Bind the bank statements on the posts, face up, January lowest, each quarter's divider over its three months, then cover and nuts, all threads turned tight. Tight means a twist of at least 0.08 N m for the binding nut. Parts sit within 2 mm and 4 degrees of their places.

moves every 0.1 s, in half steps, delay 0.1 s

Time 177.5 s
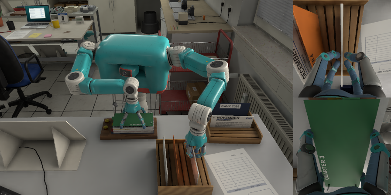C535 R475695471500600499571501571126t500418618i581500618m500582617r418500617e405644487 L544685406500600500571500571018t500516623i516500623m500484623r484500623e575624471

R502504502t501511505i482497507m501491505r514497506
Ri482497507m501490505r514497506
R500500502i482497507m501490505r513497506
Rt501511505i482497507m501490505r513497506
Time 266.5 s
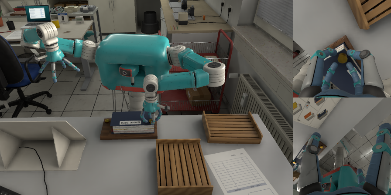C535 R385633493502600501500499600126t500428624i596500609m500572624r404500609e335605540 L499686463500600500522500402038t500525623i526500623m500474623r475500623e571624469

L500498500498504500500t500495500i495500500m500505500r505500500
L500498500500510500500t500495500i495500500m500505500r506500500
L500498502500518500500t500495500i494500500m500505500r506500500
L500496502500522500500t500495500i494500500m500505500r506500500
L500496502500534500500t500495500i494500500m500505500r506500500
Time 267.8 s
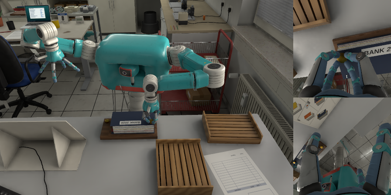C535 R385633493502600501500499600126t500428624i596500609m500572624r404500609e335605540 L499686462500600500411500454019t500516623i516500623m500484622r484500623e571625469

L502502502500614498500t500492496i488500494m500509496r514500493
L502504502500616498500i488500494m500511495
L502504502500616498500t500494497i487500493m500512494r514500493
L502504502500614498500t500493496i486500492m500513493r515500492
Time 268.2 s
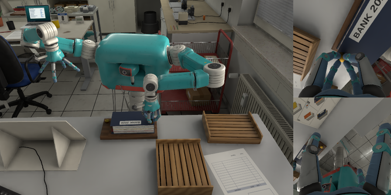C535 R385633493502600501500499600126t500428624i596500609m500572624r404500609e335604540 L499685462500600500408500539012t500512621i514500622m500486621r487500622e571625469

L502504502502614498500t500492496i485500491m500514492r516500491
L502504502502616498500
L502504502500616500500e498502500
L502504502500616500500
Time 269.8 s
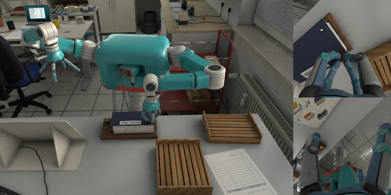C535 R385633493502600501500499600126t500428624i596500609m500572624r404500609e335605540 L499685462499600500598501520013t500512621i514500622m500486622r486500622e571627469

hold
L500498502500498500500
L502502502500494500500t500494497i488500493m500512494r513500493
L502504502500486500500t500503500i498500498m500502498r503500497
L502506502500474500500t500511502i509500501m500491501r491500500
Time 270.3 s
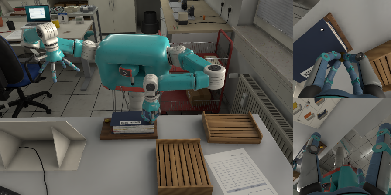C535 R385633493502600501500499600126t500428624i596500609m500572624r404500609e335605540 L499685462499600500598501522013t500512621i514500622m500486622r486500622e571627469

L502508502502458500500t500513502i512500501m500488502r488500501
L502506502502430500500t500514502i514500502m500486502r486500502
L500502502500404500500t500507501i510500502m500490502
L500500502498394500500t500502501i504500501m500497501r497500501
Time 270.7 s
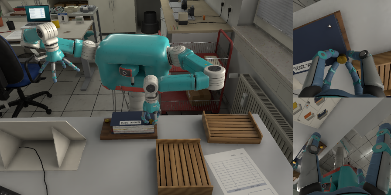C535 R385633492502600501500499600126t500428624i596500609m500572624r404500609e335605540 L499687462500600501585500553035t500524623i523500622m500477623r477500623e571628468

L500500502498392500500t500499500i500500501
L500498500500390500500i499500500m500502500r501500500e502496500
L500498500500390502500
L500496502500392502500
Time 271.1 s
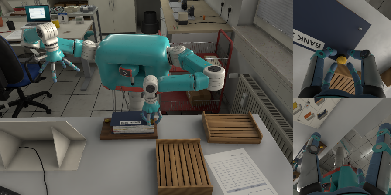C535 R385633493502600501500499600126t500428624i596500609m500572624r404500609e335605540 L499687462500600500519500598040t500526623i527500624m500473624r473500624e571628468

L502498502500392500500
L502498502500392500500e498494500
L500498502498392500500
L500496502498392502500
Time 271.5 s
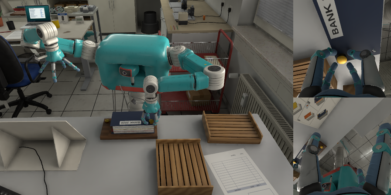C535 R385633493502600501500499600126t500428624i596500609m500572624r404500609e335605540 L499687462500600500441500581039t500526623i526500623m500474624r474500623e571627468

L500496500500390502500
L500498500500390502500
L500498502500392500500e500494500
L500498502500392500500
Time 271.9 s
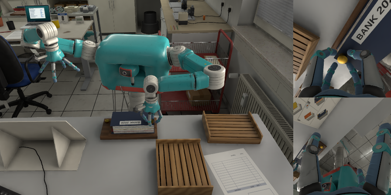C535 R385633493502600501500499600126t500428624i596500609m500572624r404500609e336605540 L499687462500600500401500511039t500526623i526500623m500474624r474500623e571627469

L500496502500392500500
L500498502500392500500
L500498502498392500500
L500498502498392500500e498490500
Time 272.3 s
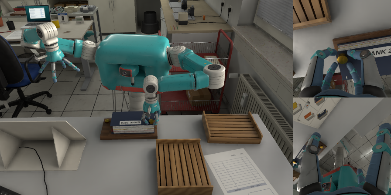C535 R385633493502600501500499600126t500428624i596500609m500572624r404500609e336605540 L499687462500600500424500435039t500526623i526500623m500474624r474500623e571626468

L500496502500390502500
L500496500500392502500
L500498500500392500500
L500498502500390500500
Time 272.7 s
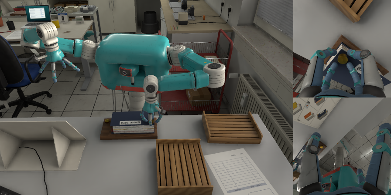C535 R385633493502600501500499600126t500428624i596500609m500572624r404500609e335605540 L499687462500600500496500400039t500526623i526500623m500474624r474500623e571625469

L500498502500398500500
L500498502500438500500
L500498502500478500500
hold
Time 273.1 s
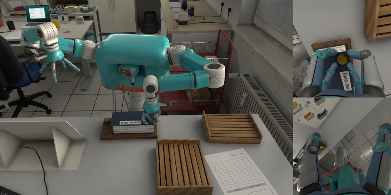C535 R385633493502600501500499600126t500428624i596500609m500572624r404500609e335605540 L499687462500600500560500420039t500526623i526500623m500474624r474500623e571625469

hold
L500496500500506500500t500496500i495500500m500505500r505500500
L500496500500512500500t500495500i494500500m500506500
L500498502500518500500t500495500i494500500m500506500r505500500
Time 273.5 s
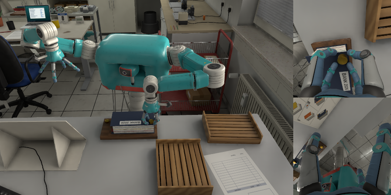C535 R385633493502600501500499600126t500428624i596500609m500572624r404500609e335605540 L499687462500600500560500420037t500525623i526500623m500475624r475500623e571625469

L500498502500524500500t500495500i494500500m500506500r506500500
L500496502500536500500t500495500i494500500m500506500r506500500
L500496502500552500500t500495500i494500500m500506500r506500500e498492500
L500498502500576500500t500497500i494500499m500507499r506500499
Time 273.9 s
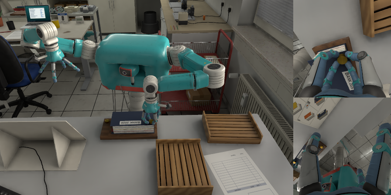C535 R385633493502600501500499600126t500428624i596500609m500572624r404500609e335605540 L499687462500600500543500410024t500519623i518500624m500482624r481500624e571626468

L500498502500598500500t500497498i495500497m500506497r505500497
L502498502500606500500t500492495i487500493m500514492r513500493
L500498502500608500500t500486493i480500489m500520488r520500489
L500496502498608500500t500485492i479500488m500522487r522500488
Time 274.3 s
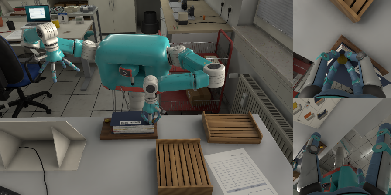C535 R385633492502600501500499600126t500428624i596500609m500572624r404500609e335605540 L499688462500600500477500403020t500517623i516500623m500484624r483500623e571626469

L500496502498608500500t500488494i482500490m500518490r518500490
L500494502500608498500t500490495i484500492m500516492r515500492e502496500
L500494502500610498500i485500492m500514493r514500493
L500496502500610500500
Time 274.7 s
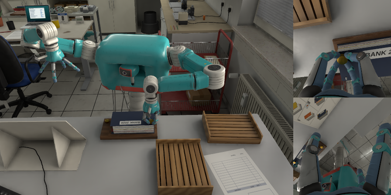C535 R385633492502600501500499600126t500428624i596500609m500572624r404500609e335605540 L499688462500600500413500450019t500517623i516500623m500485623r484500623e571626468

L500496502500608500500m500515492
L500496502500608500500i484500492m500516492r515500493
L500496502500608500500i485500492m500515492r514500493
L500496502500608500500e498498500
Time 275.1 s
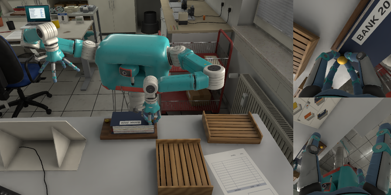C535 R385633492502600501500499600126t500428624i596500609m500572624r404500609e335605540 L499688462500600500405500530019t500517623i516500623m500485623r484500623e571628468

L500496504500608498500
L500496504500608500500
L502496504500610500500i484501492m500516492r516501492
L502496504500610500500t500488494i482501490m500518490r518501491
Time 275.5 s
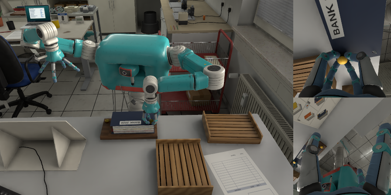C535 R385633492502600501500499600126t500428624i596500609m500572624r404500609e335605540 L499688462500600500456500590019t500517623i516500623m500484623r484500623e571628468

L502496504500604498500t500487493i480501488m500520488r519501489e500496500
L502496502500588498500t500486493i479501488m500521488r520501489
L502496502500572498500i479501488r520501489
L502496504500558500500i479501488r520501489
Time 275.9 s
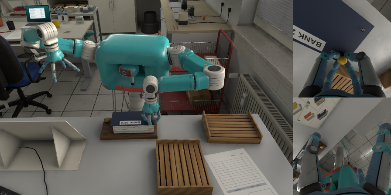C535 R385633492502600501500499600126t500428624i596500609m500572624r404500609e335605540 L499688462500600500524500597018t500516622i516500623m500485623r484500623e571628468

L502496502500550500500
L502496502500546498500
L502496502500546498500
L502496502500546500500
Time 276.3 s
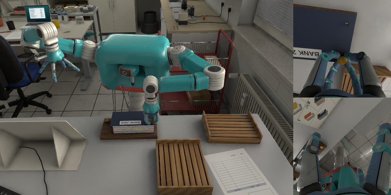C535 R385633492502600501500499600126t500428624i596500609m500572624r404500609e335605540 L499688462499600500563501578018t500516623i516500623m500485623r484500623e571628468

L502496502500546500500
L502496502500544498500
L502496502500544498500
L502496502500546500500
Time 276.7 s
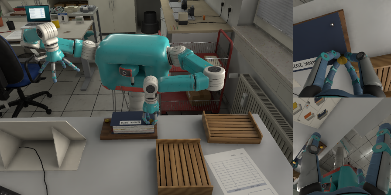C535 R385633492502600501500499600126t500428624i596500609m500572624r404500609e335605540 L499688462500600500588500548018t500516623i515500623m500485623r484500623e571629468

L502496502500544500500
L502496502500526498500
hold
hold
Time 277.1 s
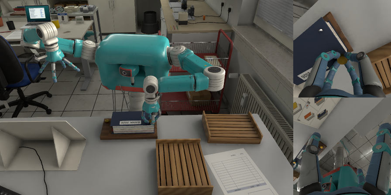C535 R385633492502600501500499600126t500428624i596500609m500572624r404500609e335605540 L499688462500600500598500521018t500516623i515500623m500485623r484500623e571629468

L502496502500494500500t500489495i484501492m500516492r516501492
L502494502500486500500t500496499i494500498m500506498r506500498
L502494502500474500500t500501500i501500500m500499500r499500500e498490500
L502492502500460500500t500502500i502500500m500498500r498500500
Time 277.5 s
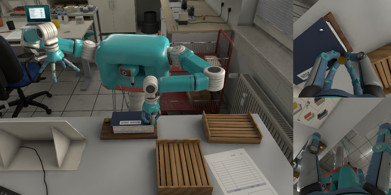C535 R385633492502600501500499600126t500428624i596500609m500572624r404500609e335605540 L499688462500600500597500525019t500517623i516500623m500484623r483500623e571629468

L502492502500438500500t500503499i503500499m500497499r497500499
L502490502498420500500t500504499i504500499m500497499r497500499
L500492502498414500500t500506500i508500500m500492499r493500500
L500494500500412500500t500505500i507500500m500492499
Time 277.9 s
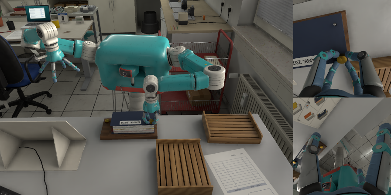C535 R385633493502600501500499600126t500428624i596500609m500572624r404500609e336605540 L499687462500600500577500564027t500520623i519500623m500480623r480500623e571628468

L500496500500412502500m500495500
L500496502500418502500t500502500i502500500
L500496502500448500500m500500501
hold
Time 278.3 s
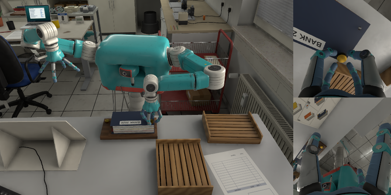C535 R385633493502600501500499600126t500428624i596500609m500572624r404500609e336605540 L499686462500600500522500597038t500525623i526500623m500474623r474500623e571627469

Lm500501500
hold
Lt500497501i496500501m500505500r505500500
L500498502500506500500t500496500i496500500m500505500
L500498502500512500500t500495500i495500500m500505500r506500500
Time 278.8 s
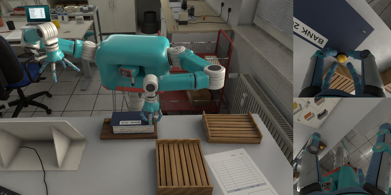C535 R385633493502600501500499600126t500428624i596500609m500572624r404500609e336605540 L499686462500600500514500599037t500525623i525500623m500475623r475500623e571627468

L500498502500518500500t500495500i494500500m500505500r506500500
L500496502500524500500t500495500i495500500m500505500r506500500
L500496502500536500500t500495500i495500500m500505500r506500500e498496500
L500498502500552500500t500495500i494500500m500506500r506500500
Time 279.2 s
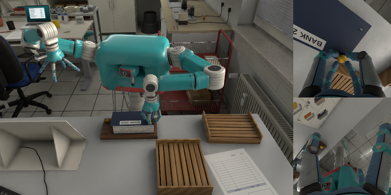C535 R385633493502600501500499600126t500428624i596500609m500572624r404500609e336605540 L499686462500600500525500597026t500520623i520500623m500480623r481500624e571628468

L500498502500578500500t500495500i499500499m500501499r501500499
L500498502500602500500t500495497i492500496m500509496r510500495
L500500502500614500500t500490494i484500491m500517491r518500490e498502500
L500500502500608498500
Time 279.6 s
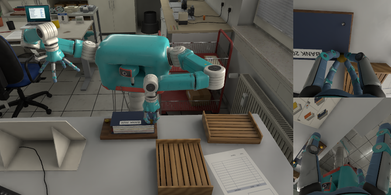C535 R385633493502600501500499600126t500428624i596500609m500572624r404500609e336605540 L499686462500600500575500566020t500516624i517500623m500482624r483500624e571628468

L500502502500566498500t500496498i491500496m500509496r510500495
L500502502500524500500t500496498i490500495m500511495r512500494
Lt500495498i488500495r513500494
Lt500494497i487500494m500513493r514500493
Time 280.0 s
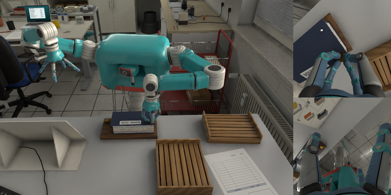C535 R385633493502600501500499600126t500428624i596500609m500572624r404500609e335605540 L499685462500600500598500520013t500512621i514500622m500486622r486500622e571628468

L500498502500500500500i486500493m500514493r516500492
Lt500493496i485500492m500516492r517500491
Lt500492496i484500491m500517491r518500490
Lt500491495i482500490m500518490r519500489
L500498502t500490494i481500489m500519489r520500488
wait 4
L500500502500494500500t500493496i484500491m500516491r517500490
